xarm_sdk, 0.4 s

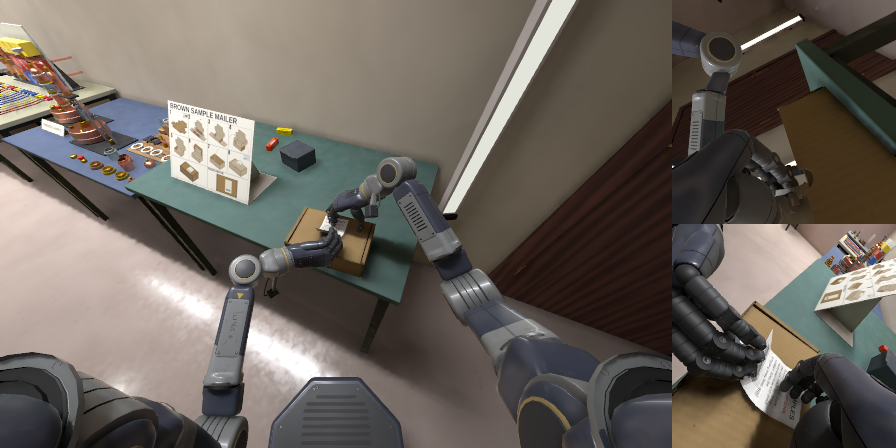R 551 -31 873, 0 -3 -100, 36 93 -3, 64, tips 15 7 124, 21 86 125, 4 86 125, -13 87 121, -27 88 110. L 492 12 883, 89 -40 -23, 40 92 -6, 0, tips 16 -40 124, 22 -53 126, 4 -54 125, -12 -48 120, -27 -51 109. Base. Head 0 49. Camera 109 -1 1382, 66 0 -75, 0 -100 0
right.set_servo_cartesian([551.1, -31.1, 872.5, -178.4, 0.5, 159.1])
right.set_gripper_position(566)
right.move_thumb(14.8, 6.7, 124.2)
right.move_index(20.8, 85.5, 125.2)
right.move_middle(3.8, 85.8, 124.8)
right.move_ring(-12.7, 87.1, 121.1)
right.move_little(-27.2, 88.0, 109.6)
left.set_servo_cartesian([491.5, 12.3, 883.0, -164.3, 76.5, 171.8])
left.set_gripper_position(0)
left.move_thumb(16.2, -39.8, 124.1)
left.move_index(22.1, -53.5, 126.1)
left.move_middle(3.6, -54.5, 124.9)
left.move_ring(-12.1, -48.0, 120.2)
left.move_little(-27.2, -50.7, 108.6)
base.move(0.0, 0.0, 0.0)
head.move(0.0, 48.7)

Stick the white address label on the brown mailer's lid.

right.set_servo_cartesian([549.9, -32.5, 865.6, -177.0, 0.2, 159.3])
right.set_gripper_position(595)
right.move_thumb(14.9, 7.5, 123.9)
right.move_index(21.7, 88.3, 125.5)
right.move_middle(3.9, 89.5, 125.9)
right.move_little(-27.2, 90.1, 109.2)
left.set_servo_cartesian([491.9, 12.9, 882.9, -164.3, 76.4, 171.9])
left.set_gripper_position(239)
left.move_thumb(15.2, -22.6, 123.6)
left.move_index(21.4, -66.0, 125.1)
left.move_middle(3.6, -65.6, 124.9)
left.move_ring(-12.1, -65.5, 121.2)
left.move_little(-28.2, -66.3, 108.6)
base.move(0.2, 0.2, 0.0)
head.move(-0.2, 48.7)
